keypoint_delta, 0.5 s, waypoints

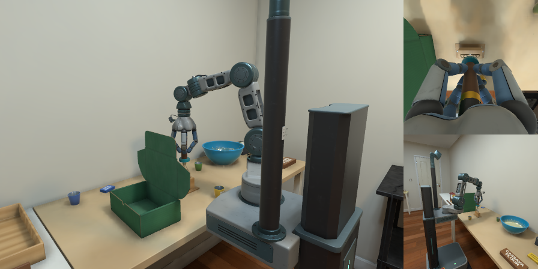R -81 293 1093, 0 100 0, 100 0 2, 20, tips 0 -21 156, 20 0 157, 0 18 157, -18 0 157. Base. Camera 504, 0 20 98, 100 0 0

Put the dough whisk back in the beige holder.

R497523497515501501486501500t500508497i486498493m500488494r514498493
